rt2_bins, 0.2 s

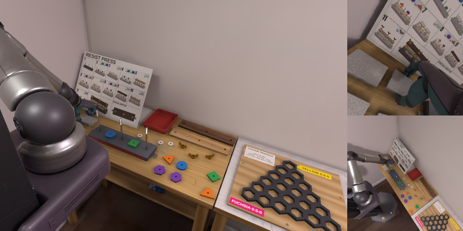R 485 339 19, 1 0 -100, 100 -5 1, 56, tips 15 11 124, 24 82 125, 6 82 125, -10 40 66, -22 39 60. Base. Camera -204 -398 700, 77 30 -56, 41 -91 8

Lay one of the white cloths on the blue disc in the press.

0 128 128 128 128 128 128 155 128 126 128 127 131 128 128 132 128 128 128 128 128 128 128 128 128 128
